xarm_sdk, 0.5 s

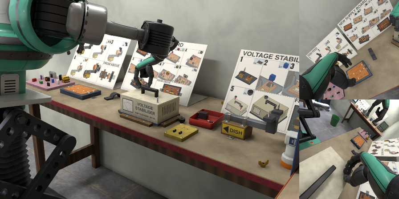R 556 -85 828, 0 0 -100, -25 97 0, 21, tips 15 27 124, 24 64 126, 7 62 126, -10 40 66, -21 40 59. L 449 245 952, -1 0 -100, -100 1 1, 43, tips 15 -18 124, 24 -76 126, 6 -76 125, -10 -40 66, -22 -39 60. Base. Camera -419 -914 1192, 73 60 -32, 64 -77 1
right.set_servo_cartesian([555.7, -85.1, 827.6, 180.0, -0.2, -165.7])
right.set_gripper_position(188)
right.move_thumb(14.6, 26.8, 124.4)
right.move_index(23.6, 64.2, 125.6)
right.move_middle(6.7, 61.9, 126.0)
right.move_ring(-9.7, 40.0, 65.7)
right.move_little(-21.2, 39.5, 59.1)
left.set_servo_cartesian([448.8, 244.5, 952.3, 179.7, 0.0, -90.4])
left.set_gripper_position(383)
left.move_thumb(14.9, -17.7, 124.5)
left.move_index(24.0, -76.1, 125.6)
left.move_middle(6.0, -75.9, 125.3)
left.move_ring(-9.9, -39.8, 65.8)
left.move_little(-21.6, -38.7, 59.5)
base.move(0.0, 0.0, 0.0)

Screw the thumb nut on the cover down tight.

right.set_servo_cartesian([555.4, -86.7, 827.9, 180.3, 0.0, -215.4])
right.set_gripper_position(32)
right.move_thumb(16.7, 43.3, 120.6)
right.move_index(22.8, 58.1, 123.6)
right.move_middle(5.6, 53.7, 121.7)
right.move_ring(-9.7, 40.0, 62.7)
right.move_little(-20.2, 39.5, 55.7)
left.set_servo_cartesian([448.6, 244.2, 952.6, 179.7, 0.0, -90.3])
left.set_gripper_position(379)
left.move_thumb(15.0, -18.7, 124.5)
left.move_index(23.9, -75.9, 125.5)
left.move_middle(6.0, -76.0, 125.3)
left.move_ring(-9.9, -39.5, 65.6)
left.move_little(-21.4, -38.9, 58.9)
